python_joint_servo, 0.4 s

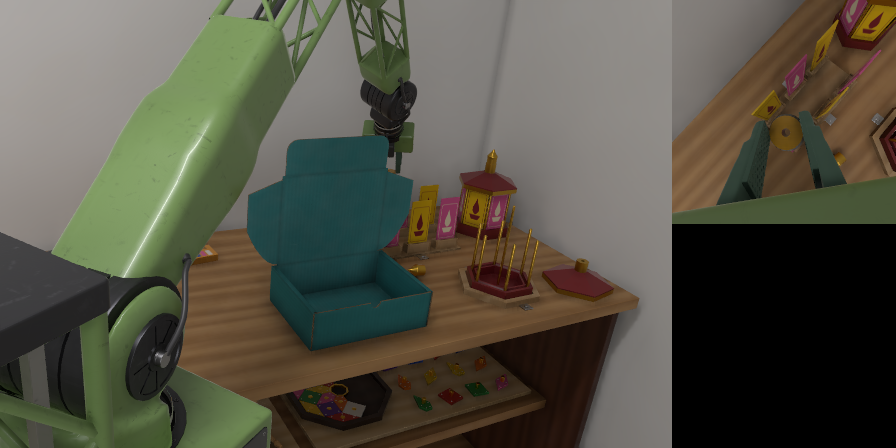R joints -8 50 91 26 8 -40, 1060 155 210, 52 14 -85, 37 -93 7, 34. Torso joints 767. Base. Camera -297 -432 681, 82 43 -39, 50 -86 9
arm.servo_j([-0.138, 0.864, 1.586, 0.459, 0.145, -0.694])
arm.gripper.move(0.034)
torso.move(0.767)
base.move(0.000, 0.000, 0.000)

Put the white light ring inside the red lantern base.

arm.servo_j([-0.026, 0.843, 1.549, 0.582, 0.250, -0.920])
arm.gripper.move(0.024)
